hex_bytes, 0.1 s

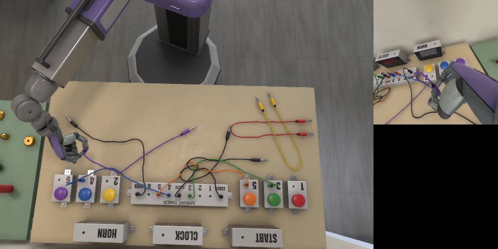R -331 937 133, 74 67 4, -35 43 -83, 0, tips 19 36 105, 19 58 104, 7 33 70, -8 29 64, -17 31 56. Base. Camera 1120, 0 97 23, 100 0 0

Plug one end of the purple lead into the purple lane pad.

78093A7757618A97B3FEB800800800800800800800800800800800800800800800800800800
